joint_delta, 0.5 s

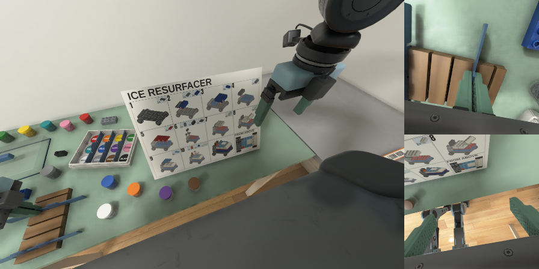R joints 16 131 29 131 126 -72 51, 366 -280 244, 0 0 -100, 0 -100 0, 110. L joints 86 80 -64 117 -100 85 -52, 415 417 36, 0 0 -100, 100 2 0, 3. Torso joints 345. Base. Camera 204 -24 477, 57 -20 -80, -33 -95 0

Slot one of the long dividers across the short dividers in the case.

L523498521505522538500497 B500500500
